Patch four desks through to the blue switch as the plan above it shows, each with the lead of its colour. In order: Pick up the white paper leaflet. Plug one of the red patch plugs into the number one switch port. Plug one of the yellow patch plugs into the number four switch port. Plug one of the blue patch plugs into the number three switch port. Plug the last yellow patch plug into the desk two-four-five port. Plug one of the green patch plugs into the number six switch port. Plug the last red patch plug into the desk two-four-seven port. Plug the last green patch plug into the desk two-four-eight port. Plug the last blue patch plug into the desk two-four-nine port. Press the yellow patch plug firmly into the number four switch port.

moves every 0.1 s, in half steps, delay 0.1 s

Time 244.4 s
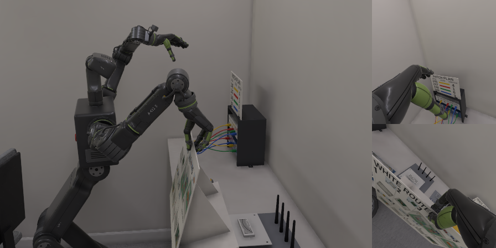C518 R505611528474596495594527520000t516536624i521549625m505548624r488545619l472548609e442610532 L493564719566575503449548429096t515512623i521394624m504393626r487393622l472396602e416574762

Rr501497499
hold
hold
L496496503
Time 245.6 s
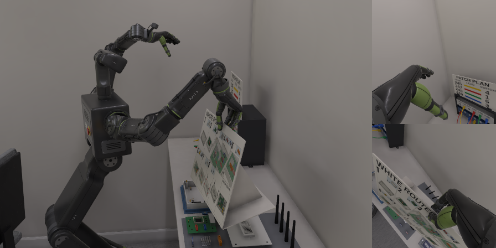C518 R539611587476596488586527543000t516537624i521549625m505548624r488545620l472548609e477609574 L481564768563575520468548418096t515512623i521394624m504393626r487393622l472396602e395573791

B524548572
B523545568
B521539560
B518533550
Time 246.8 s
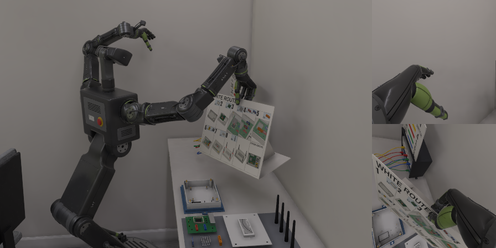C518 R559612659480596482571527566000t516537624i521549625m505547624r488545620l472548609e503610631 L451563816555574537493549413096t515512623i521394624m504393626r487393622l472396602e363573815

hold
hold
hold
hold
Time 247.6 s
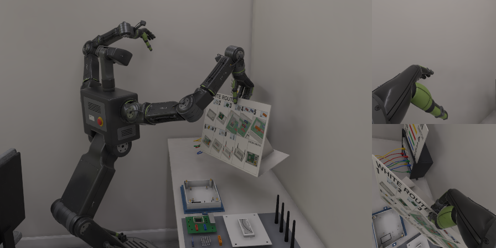C518 R555612664480596483572527564000t516536624i521549625m505547624r489545619l472548609e503610630 L451564817555575537493549413096t515512623i521394624m504393626r487393622l472396602e363573815

R442494573500510500500
R440494574500512500500
R439496576500512500500
R439496578500512500500
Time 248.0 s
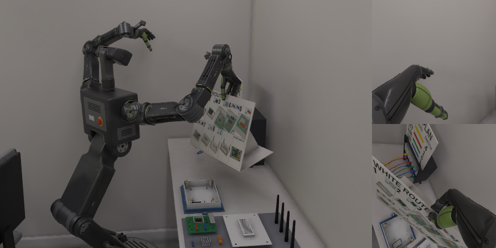C518 R543611680479596484577527558000t516537624i521549625m505548624r488546620l472548609e503611630 L451564817555575537493549413096t515512623i521394624m504393626r487393622l472396602e363573815

R439494578500512500500
R439494578500512500500e500468516
R439494578502512502500e501462520
R439494578502512502500e502460526
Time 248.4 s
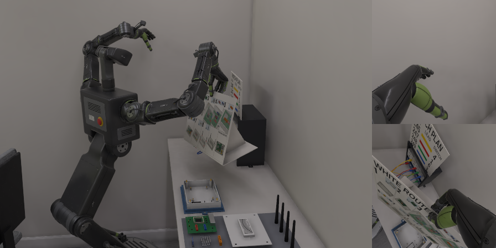C518 R530612697478596485582527551000t516537624i521549625m505548624r488546620l472548609e504606634 L451564817555575537493549413096t515512623i521394624m504393626r487393622l472396602e363573815

R439494578500512500500e503456532
R439496576500512500500e502454538
R439494576500512500500e500452542
R441494576500512500500e497448549
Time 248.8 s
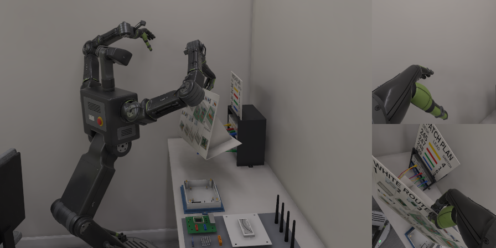C518 R518612714476596487586527544000t516537624i521549625m505548624r488546620l472548609e504597641 L451564817555575537493549413096t515512623i521394624m504393626r487393622l472396602e363573815

R441494576502510500500e496448553
R439496578502510500500e492448558
R439496578500512500500e489448564
R439494576500512500500e486450569
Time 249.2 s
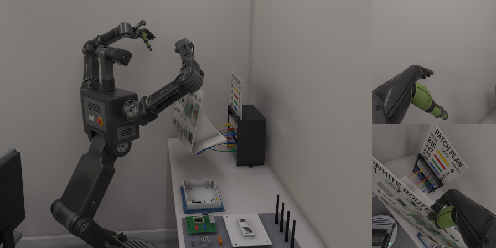C518 R503612733476596490590526535000t516537624i521549625m505548624r488546620l472548609e503582656 L451564817555575537493549413096t515512623i521394624m504393626r487393622l472396602e363573815

R439494576502512502500e480452572 L496498501
R441496576500512502500e477456574
R440496574500512500500m500492495e473458577
R440496574502512500500e469462579
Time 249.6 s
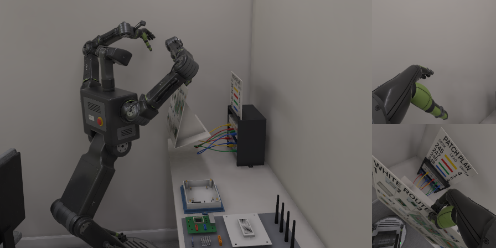C518 R490611750474596492592527527000t516537624i521549625m506548624r488546620l472548609e498572673 L451564817555575537493549413096t515512623i521394624m504393626r487393622l472396602e363573815

R442498573502510500500e467470578
R444506571500510500500e467478578
R451524562500510500500i498482492m497491494e474486569
R459544551502508500500e483496559
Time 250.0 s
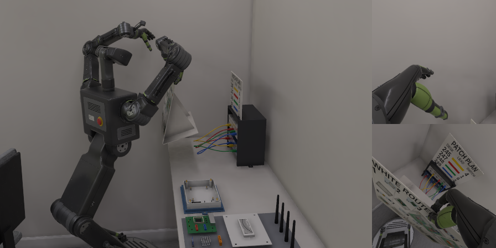C518 R479613764474596494594527520000t516536624i521549625m508548624r488546620l472548609e492568686 L451564818555575537493549413096t515512623i521394624m504393626r487393622l472396602e363573815

R466564542502506500500e490504554
R471574537500506500500e494510552
R476578532e496514551
R480576527502504500500e499516547
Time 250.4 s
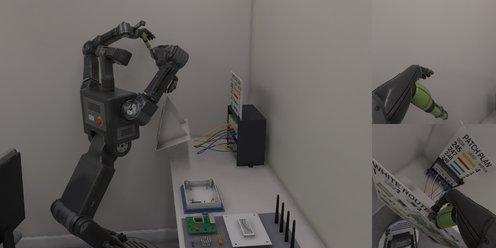C518 R471631775474596495595527516000t516536624i520549625m508547623r489545619l472548609e489569702 L451564818555575537493549413096t515512623i521394624m504393626r487393622l472396602e363573815

R491566520502504500500e503516536
R503560510e508518525
R515554504t501529486i499484492m498491494r500499500e513518516
R518550499
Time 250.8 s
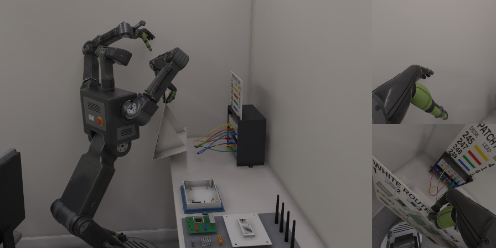C518 R471645779474596496595526514000t515536624i520549625m506547623r488546620l472548609e490573708 L450564818555575537493549413096t515512623i521394624m504393626r487393622l472396602e363573815

R518546497t502529487m499492495
R518542497m502496498r501497499
R514532498
R510520499
